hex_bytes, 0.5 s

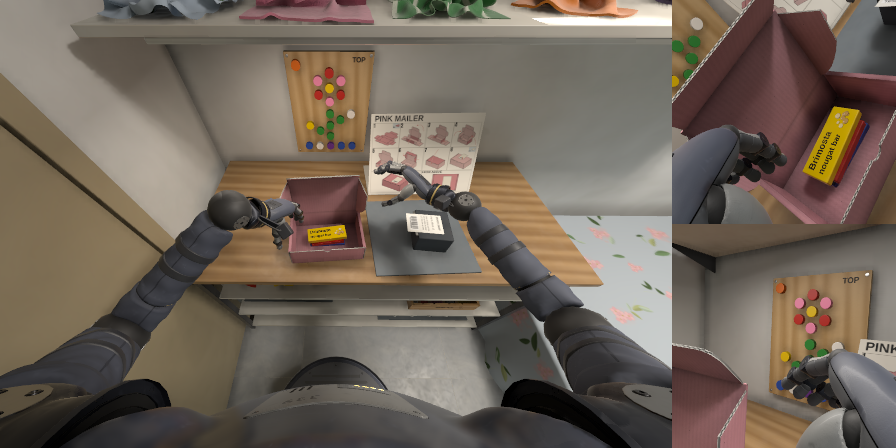R 137 464 491, -78 59 22, -20 -57 80, 83, tips 15 -2 124, 21 96 125, 4 95 125, -13 96 122, -28 97 106. L -128 500 356, 2 100 2, -45 3 -89, 83, tips 15 2 124, 21 -96 125, 5 -96 125, -13 -96 122, -28 -97 106. Base. Head 0 53. Camera 1449, 0 80 61, 100 0 0

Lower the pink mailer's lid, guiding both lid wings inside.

8868AF7F67AB6F43CC22A80080080080080080080080080080080080080080080043C7D06349C7882C11228800800800800800800800800800800800800800800800800800800800800
